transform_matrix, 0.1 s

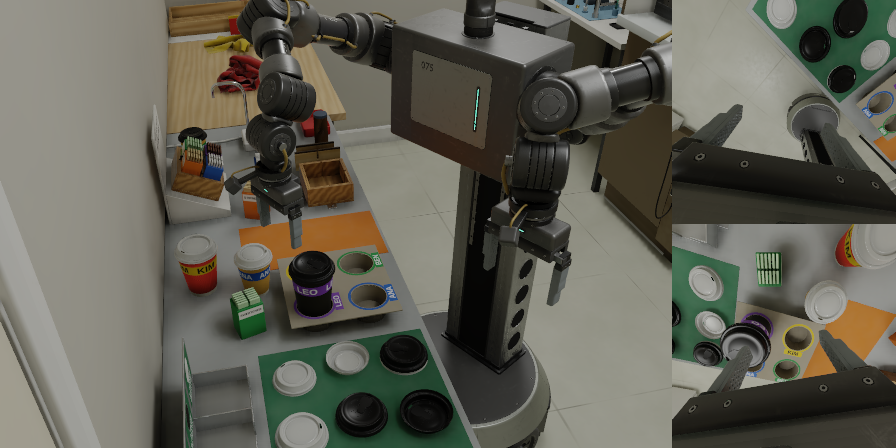R 565 -52 201, 0 0 -100, -2 -100 0, 94. L 435 415 283, 0 0 -100, 0 -100 0, 110. Base. Camera 1168 841 955, -53 -63 -57, -75 66 -3
right matrix: 1.000 -0.017 -0.003 0.565 -0.017 -1.000 0.001 -0.052 -0.003 -0.001 -1.000 0.201; gripper: 0.094
left matrix: 1.000 0.000 0.001 0.435 0.000 -1.000 0.000 0.415 0.001 0.000 -1.000 0.283; gripper: 0.110
base: 0.000 0.000 0.000

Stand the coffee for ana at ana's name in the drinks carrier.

right matrix: 0.994 0.105 -0.003 0.576 0.105 -0.994 0.000 -0.109 -0.003 -0.001 -1.000 0.193
left matrix: 1.000 0.001 0.001 0.434 0.001 -1.000 0.001 0.416 0.001 -0.001 -1.000 0.282
